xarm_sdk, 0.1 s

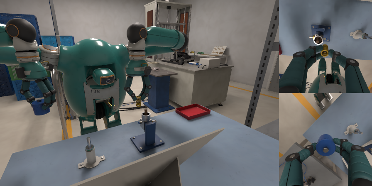R 354 -272 223, 0 0 -100, 65 76 0, 39, tips 0 -29 145, 12 27 146, -12 28 146. L 443 68 214, 0 0 -100, -1 -100 0, 12, tips 0 15 146, 12 -14 147, -12 -14 147. Base. Camera 940 -181 424, -84 43 -33, 46 89 -1
right.set_servo_cartesian([354.3, -272.2, 222.6, -179.8, -0.2, 139.5])
right.set_gripper_position(262)
right.move_thumb(0.0, -28.8, 145.2)
right.move_index(11.5, 26.8, 146.3)
right.move_middle(-11.5, 27.5, 146.1)
left.set_servo_cartesian([443.3, 67.9, 214.5, 180.0, 0.0, -0.5])
left.set_gripper_position(81)
left.move_thumb(0.0, 15.3, 145.5)
left.move_index(11.5, -13.8, 146.5)
left.move_middle(-11.5, -13.7, 146.9)
base.move(0.0, 0.0, 0.0)

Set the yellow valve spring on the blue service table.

right.set_servo_cartesian([354.3, -272.6, 222.8, -179.8, -0.2, 139.5])
right.set_gripper_position(165)
right.move_thumb(0.0, -5.8, 137.4)
right.move_index(11.5, 10.3, 141.6)
right.move_middle(-11.5, 10.7, 141.3)
left.set_servo_cartesian([424.1, 27.1, 193.8, 180.0, 0.1, -0.5])
left.set_gripper_position(0)
left.move_thumb(0.0, 6.4, 142.4)
left.move_index(11.5, -8.0, 144.3)
left.move_middle(-11.5, -6.5, 144.7)
